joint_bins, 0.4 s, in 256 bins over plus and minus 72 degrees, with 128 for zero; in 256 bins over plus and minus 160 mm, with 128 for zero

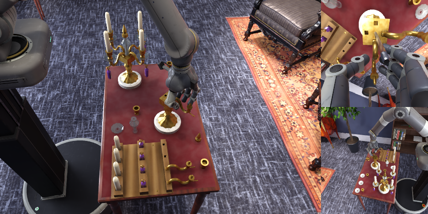R joints -4 46 -22 102 22 39 -83, 617 -118 204, 7 1 -100, 81 58 6, 22, tips 0 -24 175, 30 22 178, 0 22 178, -30 22 178. Torso joints 973. Base. Camera 421 -699 917, 12 62 -78, 98 -17 2

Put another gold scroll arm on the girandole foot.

128 119 125 128 118 138 124 39 128 128 128 128 128 128 128 128 128 128 127 128 128 128 128 128
